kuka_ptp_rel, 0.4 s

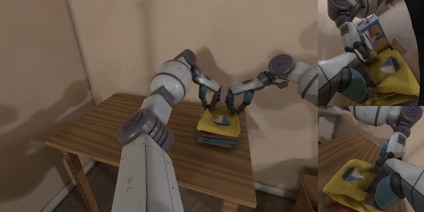R joints 118 24 -68 66 100 -67 -38, 929 6 147, 3 10 -99, 28 95 11, 0, tips 21 44 154, 30 66 155, 5 64 156. L joints 117 19 -53 43 96 -92 -70, 958 120 150, 0 -4 -100, 4 100 -4, 0, tips 21 -46 154, 30 -64 156, 6 -62 155. Torso joints 262. Base. Camera 220 238 551, 87 15 -48, 15 -99 -5

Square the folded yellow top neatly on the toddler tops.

R: PTP_REL {A1 0.15, A2 -0.43, A3 0.23, A4 -1.28, A5 0.18, A6 -0.39, A7 -0.84}
R: GRIP(0.0)
L: PTP_REL {A1 0.71, A2 -0.90, A3 -0.03, A4 -2.32, A5 -0.20, A6 -0.25, A7 -1.18}
